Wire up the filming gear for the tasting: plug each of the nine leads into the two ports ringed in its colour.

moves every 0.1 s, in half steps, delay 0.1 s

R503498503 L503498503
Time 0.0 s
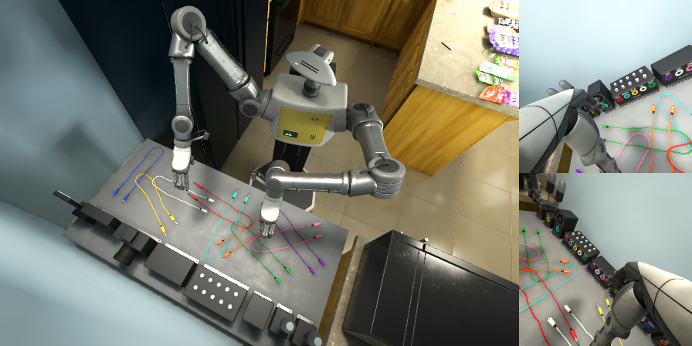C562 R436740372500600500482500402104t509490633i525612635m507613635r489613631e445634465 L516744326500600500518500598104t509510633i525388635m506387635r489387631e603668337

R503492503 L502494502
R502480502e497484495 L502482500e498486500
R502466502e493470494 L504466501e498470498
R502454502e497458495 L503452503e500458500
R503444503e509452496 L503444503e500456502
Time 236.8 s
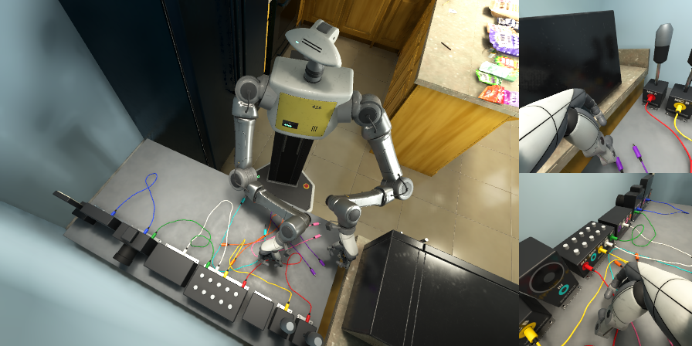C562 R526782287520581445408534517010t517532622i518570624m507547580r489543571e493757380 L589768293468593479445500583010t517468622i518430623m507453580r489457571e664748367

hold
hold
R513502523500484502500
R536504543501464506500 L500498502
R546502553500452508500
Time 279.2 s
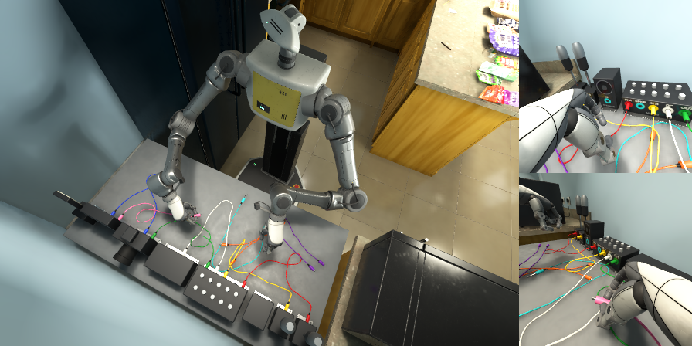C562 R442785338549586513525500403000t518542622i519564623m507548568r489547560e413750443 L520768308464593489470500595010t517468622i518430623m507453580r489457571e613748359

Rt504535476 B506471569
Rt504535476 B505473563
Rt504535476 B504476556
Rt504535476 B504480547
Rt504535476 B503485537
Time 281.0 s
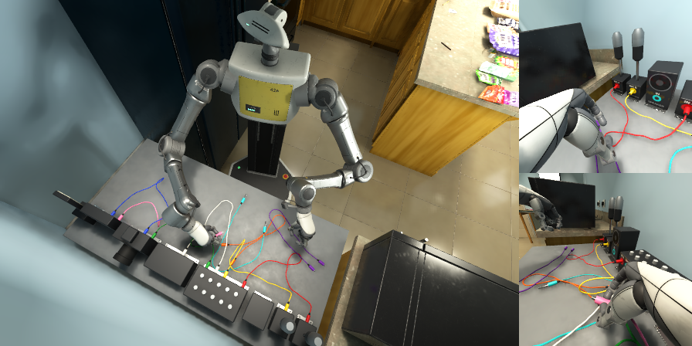C562 R465785321544586525551499414000t518542622i519564623m507548568r489547560e407750414 L548768313468593479445500583010t517468622i518430623m507453580r489457571e623748388

R479496503502524500500t503535476
R466494505505538503500t503535476
R460494505507550504500t503535476
R458494505508560502500t503535476
R458496505508564502500t503535475
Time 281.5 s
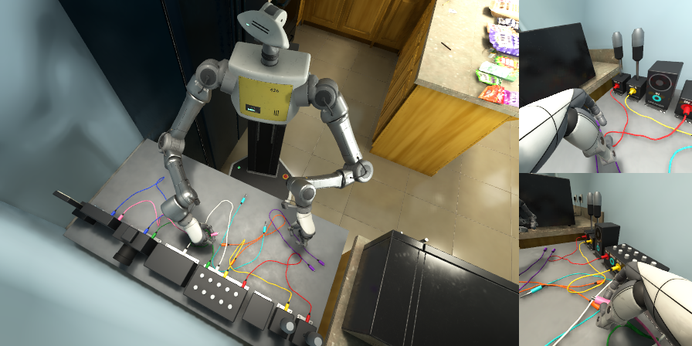C562 R457784321549586514520504402000t518542622i519564623m507548568r489547560e405756425 L548768313468593479445500583010t517468622i518430623m507453580r489457571e623748388

R460496505508564500500t503535475
R464498504508564500500t503535475
R466500505508566500500t503535476
R466498505509566498500t503535476
R466498505509566496500t503535476
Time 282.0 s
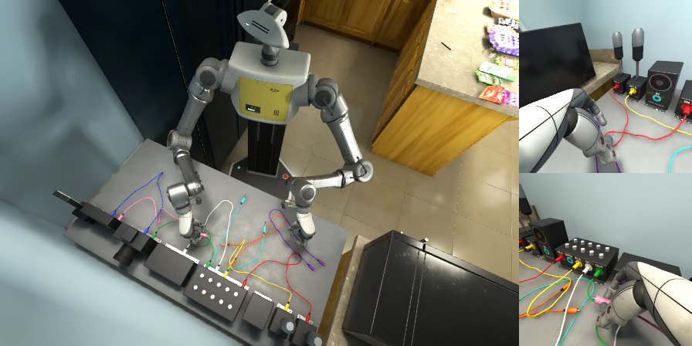C562 R447784321551586490460513409000t518543622i519565623m507548568r489547560e415766433 L548768313468593479445500583010t517468622i518430623m507453580r489457571e623748388

R468502505507566495500t503535476
R468504505507566495500t503535476
R468506505507564495500t503535476
R469506503507564495500t503535475
R470510504506566493500t503535475e548506478
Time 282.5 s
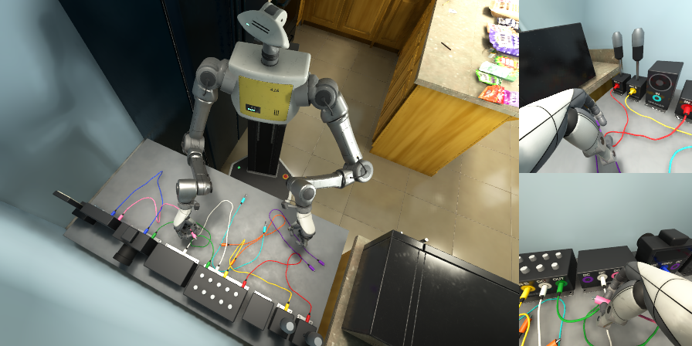C562 R437785321542584466416521450000t518543622i519565623m507548568r489547560e431772433 L548768313468593479445500583010t517468622i518430623m507453580r489457571e623748388

R470514504504566493500t503535475e526498477
R470518504504566493500t503535475e508492475
R471522502502566492500t502535475e503488470
R472526496500564492500t502535475e505486466
R475526492500560492500t502535475e502484462
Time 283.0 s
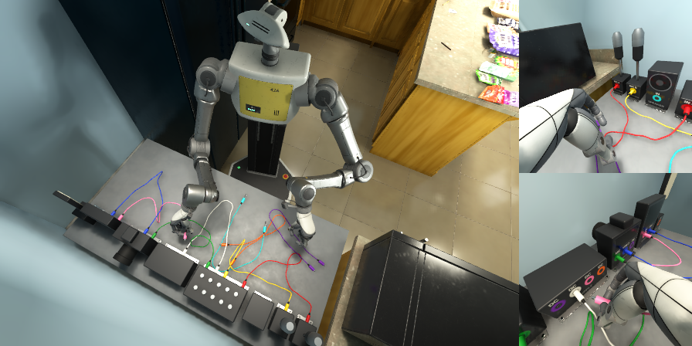C562 R429789321523583449404529503000t518543622i519565623m507548568r489547560e434771428 L548768313468593479445500583010t517468622i518430623m507453580r489457571e623748388

R480524487499552494500t502535475e507482459
R482524482499538496500t502535475
R481526475500520498500t502535475
R485520476500508498500t502535475
R492510488t502535475
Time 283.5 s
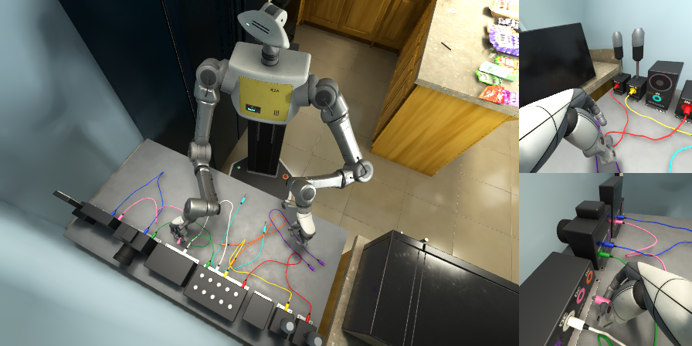C562 R422796315505581442415534540000t518543622i519565623m507548568r489547560e437767419 L548768313468593479445500583010t517468622i518430623m507453580r489457571e623748388

Rt502535475
R499498504t502535475
Rt502535475
R498496500500496502500t502535475
R495494493498488502500t502535475
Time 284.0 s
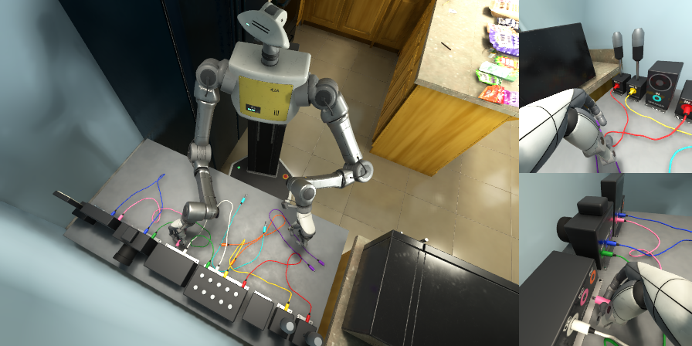C562 R421798314505581442416534541000t518543622i519565623m507548568r489547560e437767418 L548768313468593479445500583010t517468622i518430623m507453580r489457571e623748388

R494492488498486502500t502535475
R495494493498490500500t502535475
R495496495t502535475
R497498495t502535475
R497498495t502535475
